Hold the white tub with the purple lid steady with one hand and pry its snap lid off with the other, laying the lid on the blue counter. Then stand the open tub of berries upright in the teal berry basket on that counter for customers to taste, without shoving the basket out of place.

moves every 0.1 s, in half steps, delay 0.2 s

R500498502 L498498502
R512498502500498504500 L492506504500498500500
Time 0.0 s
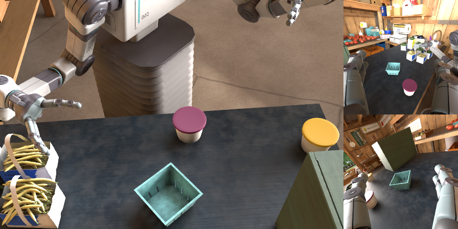C550 R418690403583507445446535423126t500425646i512574647m488574647e404724513 L562645469426507433433504574126t500575645i512426647m488426647e576708567

R530498505500494510500 L482520504500496500500
R554500507500488516500 L470540505502492500500
R578502510500482524500 L456560507504486498500
R592502510499480528500 L448570507504484498500
R596502510499478530500 L442574507504484498500
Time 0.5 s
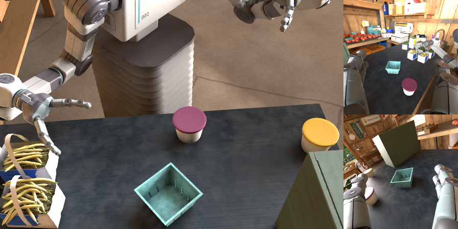C550 R429691404586516452449528419126t500425646i512574647m488574647e402724512 L556654469430509429429503570126t500575645i512426647m488426647e571714573

R598504512497478530500 L442578507504484500500
R596504514497478530500 L444578507504484500500
R590506516499480530500 L448576507504484498500e435532557
R588508520499480530500 L446580505504484498500
R584512524499480530500e467492429 L448580505504484498500
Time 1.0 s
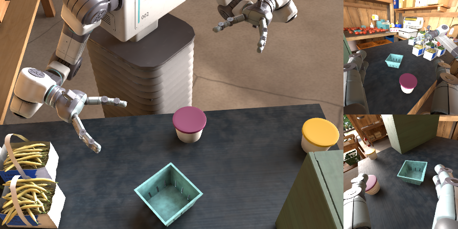C550 R455693407586541469460515409126t500425646i512574647m488574647e392722502 L542675470442512419419501558126t500575645i512426647m488426647e555724590

R581514530499478530500e470490419 L450582507504484498500
R575518534499478530500e472486419 L454580505504484498500
R571520537499478530500e478484416 L456580505504484498500
R567524543499480530500 L456582505504484500500
R563528549499480528500 L458584505504484500500
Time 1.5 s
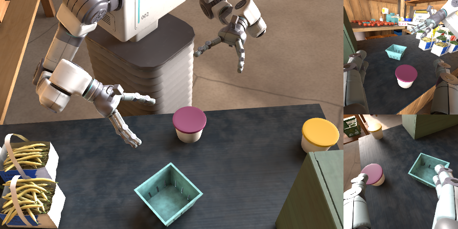C550 R476699415576563485476505403126t500425646i512574647m488574647e384718482 L529698471455516412411501545126t500575645i512426647m488426647e537728605

R559530553499478528500 L460584505504484498500e433494543
R555532557499478530500 L462586505504484498500e433492537
R551536561499480530500 L466586505504484498500e439490533
R547538563499480528500e530482415 L468582505504484500500
R541536561499480526500e538488427 L472574503504486500500e470490521
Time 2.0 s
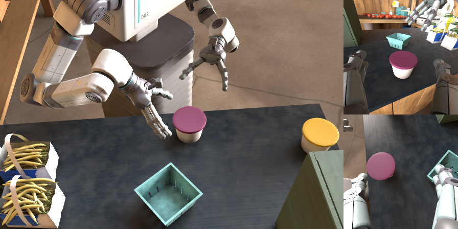C550 R492709430557582497494500400126t500425646i512574647m488574647e384712457 L519721471469520407405500531126t500575645i512426647m488426647e519726617

R533534557500484522500e541492441 L476562504504488498500e502492518
R523526546500488516500e533494457 L484544504502492498500e518494512
R515516532500490512500e523490464 L490530504502494500500e516498506
R508508518e512490476 L494518504e512498502
R502502508500498502500 L496506502
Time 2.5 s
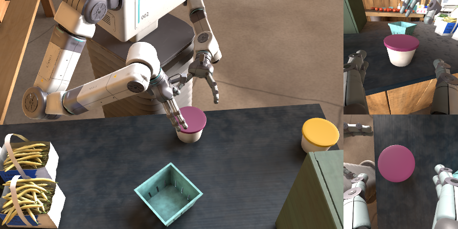C550 R499717443541591503508499400126t500425646i512574647m488574647e393709442 L513737472479522405402500522126t500575645i512426647m488426647e518724621

hold
hold
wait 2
R500496504 L500496502
R500494506 L500494504
hold
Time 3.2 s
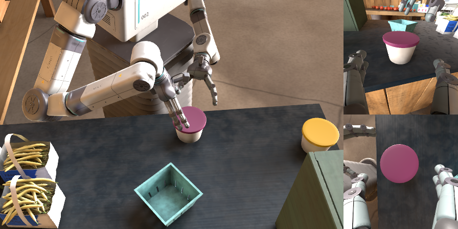C550 R499718443540592503509500400126t500425646i512574647m488574647e393708441 L513738472479523405402500522126t500575645i512426647m488426647e518725621

hold
R502500502 L500498498t500499500i500501500m500501500
R506510502 L496504484t500494500i500506500m500506500e514508482
R510522504 L491510466t500491500i500508500m500508500e529514465
R514534504 L489518450t500495501i500504501m500504501e537518449
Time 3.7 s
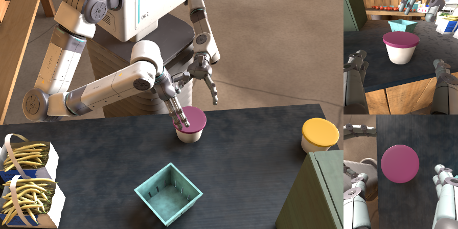C550 R500718444540592503509499400126t500425646i512574647m488574647e394708441 L513738471479523405402500522126t500574646i512427647m488427647e519725620

R516538504 L487520444t500501500i500501500m500501500e525520441
R516536504500500500500 L485522442t500498500i500504500m500504500e507520438
R514532504 L485522442t500495499i500506499m500506499e505518438
R510524504 L487518448t500489499i500510499m500510499
R510522504 L491514456t500490500i500511500m500511500
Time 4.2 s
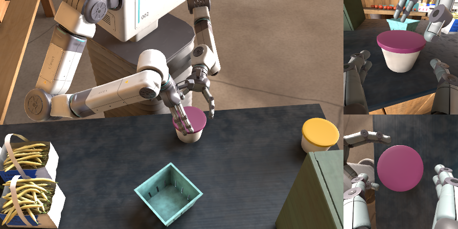C550 R504728444540592503509500400126t500425646i512574647m488574647e394711444 L510743457479522405402500522115t500567646i512435647m488435647e525730605

R508518504 L493508470t500492500i500512500m500512500
R508516504t500503500i500497500m500497500 L494504478t500494500i500512500m500512500
R508514502t500508500i500492500m500492500 L496500488t500494500i500499500m500512500
R506512502t500512500i500488500m500488500 Lt500498500i500501500m500501500
R504508502t500511500i500489500m500489500 Lt500497501i500505500m500503500
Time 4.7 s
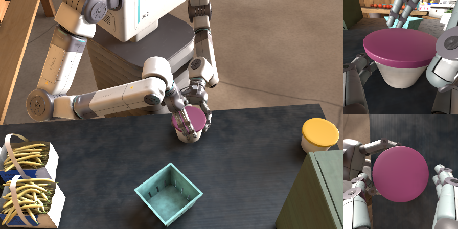C550 R506734445540592503509500400126t500427646i512572647m488572647e395712445 L508747447479523405402500522088t500555646i512450646m488451647e524732596

Rt500508500i500489500m500489500 Lt500490501i500513500m500509500
Rt500501501i500500501m500499500 Lt500485501i500515500m500514500
Rt500506503i500496502m500494502 Li500513500
Rt500514504i500490502m500489503 Lt500480499i500517499m500517499
Rt500517503i500487502m500486503 Lt500479499
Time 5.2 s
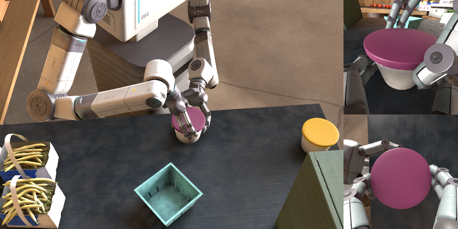C550 R507735445540592503509500400110t500435646i512562647m488562646e395712445 L508747446479523405402500522084t500554646i512452647m488454647e524732596

Rt500518502i500486501m500483502
R500494504494500500500t500518501
R500492504490500500500m500484501
R500490504488500498500
R500488504486500498500e500502500
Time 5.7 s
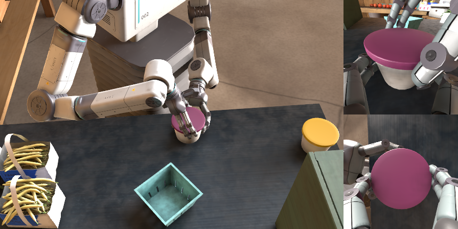C550 R507735445540592501509498400106t500437647i512559648m488561647e395712445 L508747446479523405402500522084t500554646i512452647m488454647e524732596

R500486504486500498500e502502500
R500484504486500498500
R500484502484500500500
R498480500486500500500
R496474498496500500500
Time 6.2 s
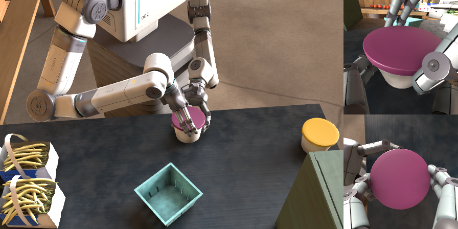C550 R507734445541591492509487401106t500436646i512558648m488560647e395711444 L508746446479522405402500522083t500554646i512453647m488454647e524732596

R498466494506500500500
R498466490508500500500 L498496502
R498470492508500500500
R498482498e510502500
hold
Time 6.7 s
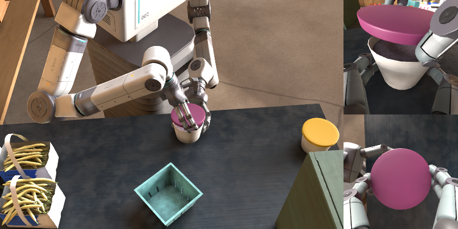C550 R507727443541591492509487401106t500436646i512559648m488560647e397710441 L507747446479523405402500522083t500554646i512453647m488454647e524732596

hold
R500498502
R504496500500502502500
R522496498502504504500
R544498495504506504500e565512475 Lt500484500i500512500m500512500
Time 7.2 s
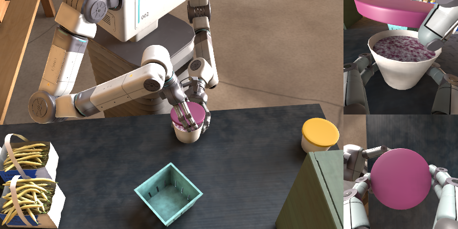C550 R507725443541591493509488401106t500436646i512559648m488560647e398711441 L507747447479523405402500522083t500554646i512453647m488454647e524732596

R572500491504510508500e595506458 Lt500495500i500504500m500504500
R592502488506512510500e613490444 Lt500501500i500499500m500499500
R604506488506514510500e617474440 Lt500501500i500499500m500499500
R602514486506514510500e609474454 L502496506
R594526488506514510500e597476470 L503490526t500500501i500499500m500499500
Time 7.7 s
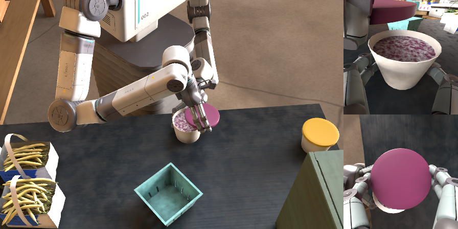C550 R524726440534594494501493400106t500436646i512559648m488560647e423710430 L508747446479523405402500522086t500556646i512451647m488453647e524732596

R582540490506514510500e584488492 L509484548t500504500i500496500m500496500
R556554493506514508500 L513476564t500508500i500489500m500487500
R532566499506514508500 L516468576t500511499i500484500m500484500
R514564500506512506500 L516454582t500513499i500483499m500482499
R508550500504508504500 L516446582t500510500i500485499m500484499
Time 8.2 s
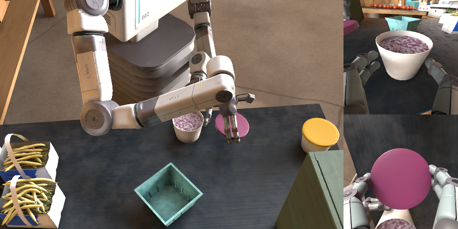C550 R545738437523597496489498401106t500436646i512559648m488560647e442708428 L510743457479523405402500521100t500561646i512444647m488445647e526729609

R504538500 L516444578t500508500i500491500e506466574
R500526500t500514502i500491501m500489502 L513450564m500495500e507470562
R498516500t500505501i500497500m500496501 L509460546e509476544
R498508500t500499500i500501500m500501500 L505472532e509482530
Rt500499500i500501500m500501500 L502484518e506490514
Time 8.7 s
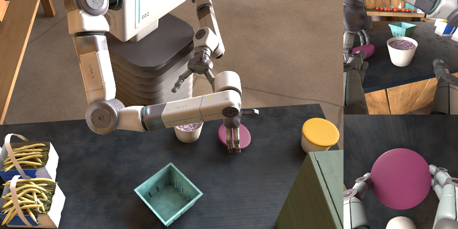C550 R546749437520598497484500401106t500436646i512559647m488561647e442710431 L514730477479523405402500522126t500575646i512425647m488425646e527721627

Rt500498500i500502500m500501500
Rt500498500m500502500
Rt500495500i500506500m500506500 L500498500
Ri500506500
Rt500498500i500505500
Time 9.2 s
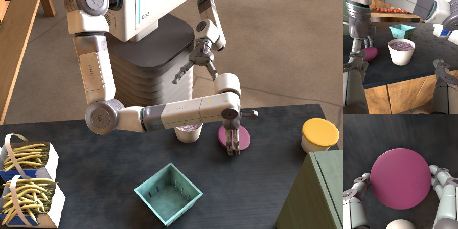C550 R546750437520598497484500401113t500433646i512562647m488564647e442711431 L515728480479523405402500522126t500576646i512426647m488426646e528719629

hold
R496498500i500501500
hold
hold
hold
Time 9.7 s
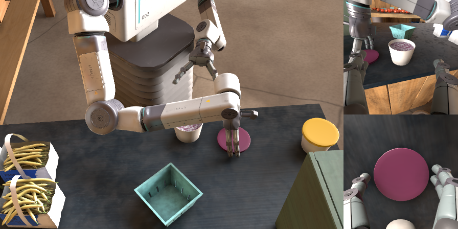C550 R546750436520598497484500401122t500430646i512568647m488569647e442711431 L515728480479523405402500522126t500576646i512426647m488426646e528719629

R500480502498508500500
R498460502498518500500
R492442504498528498500e508484486
R486430506498534498500e505468470
R478426510498536498500e503458460
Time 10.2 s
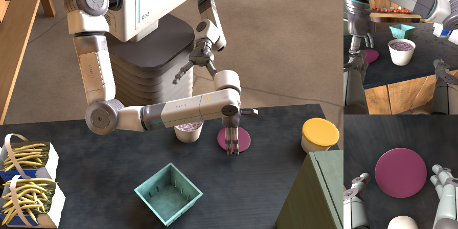C550 R546745436520598494475499403122t500430646i512569647m488569647e443709429 L515728480479523405402500522126t500576646i512426647m488426646e528719629

R472428511498538496500e499454458
R466438513498538496500e493456462
R458448515498538498500e489456464
R448462519498538498500e481458468
R438472521498540498500e473458469
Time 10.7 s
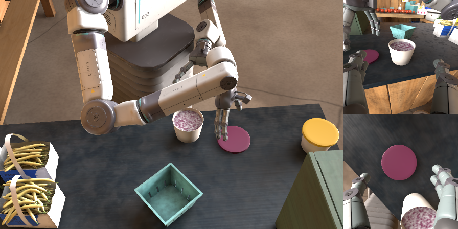C550 R539728439520597485444499417122t500430646i512569647m488569647e441697419 L515728480479523405402500522126t500576646i512426647m488426646e528719629

R430484523498540498500e465458471
R425494524498538498500e463460475
R425498526500538498500e462462477
R427498525500536498500e466464481
R436498521498532498500e472476489
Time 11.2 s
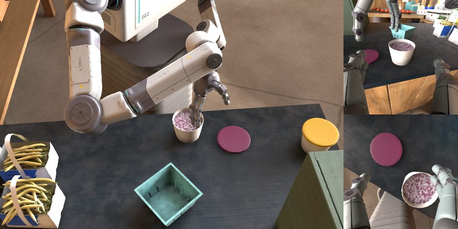C550 R521723444515596477418499442122t500430646i512569647m488569647e431686412 L515728480479523405402500522126t500576646i512426647m488426646e528719629

R446498519498528498500e478482494
R462498515500522500500e486484494
R474498509500514500500e492486496
R486498504
R494498504500502500500
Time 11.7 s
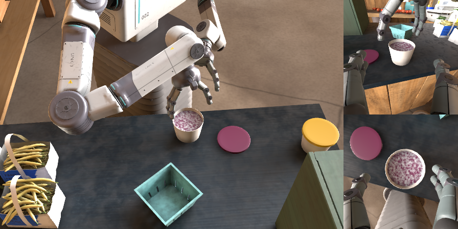C550 R507723449510596472406500465122t500430646i512569647m488569647e426681409 L515728480479523405402500522126t500576646i512426647m488426646e528719629

hold
hold
R500514498t500501500i500501500
R498530494t500505501i500498501m500497501
R498536492t500501500i500499500m500499500
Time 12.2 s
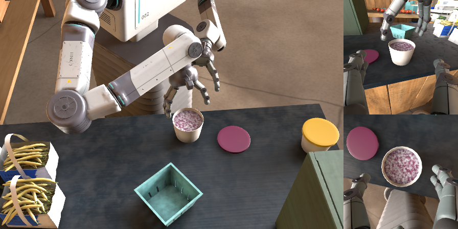C550 R506724449510596472406500467122t500430646i512569647m488569647e425681409 L515728480479523405402500522126t500576646i512426647m488426646e528719629

R498536492t500504501i500497501m500497501
R500534492t500499499i500500499m500501499
R500530492t500501499i500500499m500499499
R502524494t500506499i500495499m500493499
R502518496t500511500i500489500m500488500
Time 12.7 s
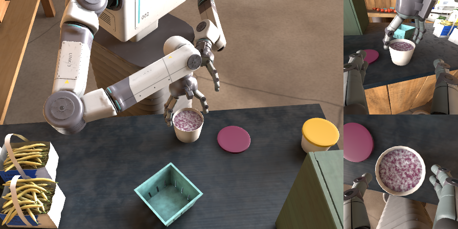C550 R506734446510596472406500467117t500433646i512567647m488567647e421683410 L515728480479523405402500522126t500576646i512426647m488426646e528719629

R500510498t500510500i500489500m500488500
Rt500508500i500489500m500488500
Rt500505500i500489500m500488500
Rt500494500i500496500m500499500
Rt500499501i500499500m500496500
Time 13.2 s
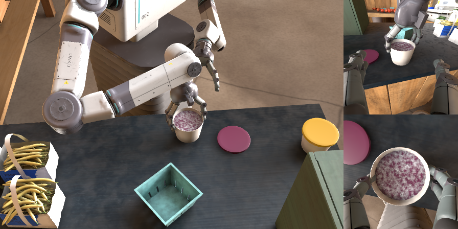C550 R506738445510596472406500467092t500444645i512553647m488553646e421683411 L515728480479523405402500522126t500576646i512426647m488426646e528719629

Rt500507502i500497501m500494501
Rt500513502i500492501m500489501
Rt500511501
R500494502t500514500i500487500m500485500
R500482500i500488499
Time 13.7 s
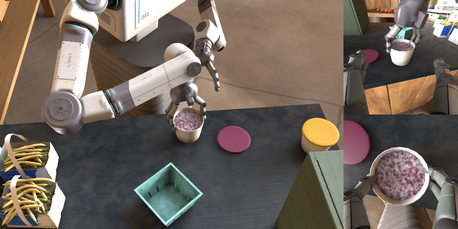C550 R506737445510596472406500467091t500443646i512551647m488551647e421683411 L515728480479523405402500522126t500576646i512426647m488426646e528719629

R498464496500502500500
R494444486500506500500
R492430476500508500500
R491422462498512500500
R487420452500516500500
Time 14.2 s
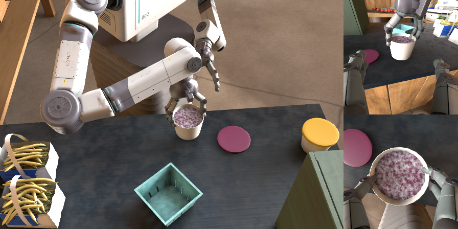C550 R505728442509596472405500470090t500443646i512550647m488551647e420679409 L515728480479523405402500522126t500576646i512426647m488426646e528719629

R483428436500518500500
R480442422500518500500
R478464414500516500500
R478478410498514500500
R476488405498514500500
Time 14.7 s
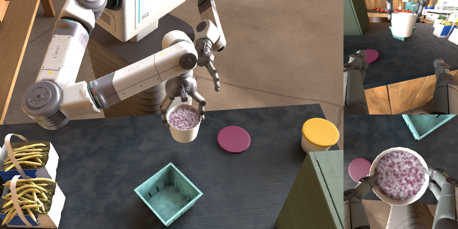C550 R500712423505596471401500485090t500443646i512550647m488550647e411669408 L515728479479523405402500522126t500576646i512426647m488426646e528719629

R474492403500514500500
R476496403500514500500
R476496405498514500500
R478496412498512500500
R478494418498512500500
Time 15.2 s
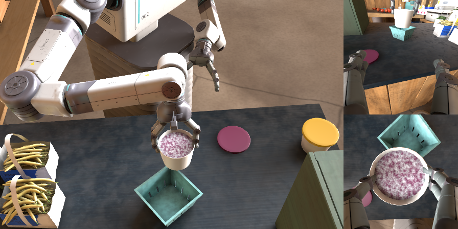C550 R494712397501596471400500498090t500443646i512550647m488550647e400663410 L515728479479523405402500522126t500576646i512426647m488426646e528719629

R481496432498512500500
R485496446498510500500
R491494462500506500500
R493492474500504500500
R496494490
